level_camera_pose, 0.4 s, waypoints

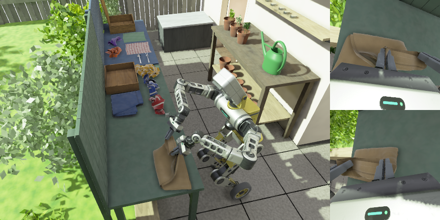R -17 1157 1034, -54 73 -42, -46 17 87, 5. L 16 1156 905, -68 73 4, -10 -14 99, 5. Base. Camera 2112, -2 66 75, 100 3 0
R496789509446573458454517587005 L504789476432573504490486599005 B500500500

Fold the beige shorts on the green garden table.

R503794509440567457455517588000 L511794477426567504493486599000
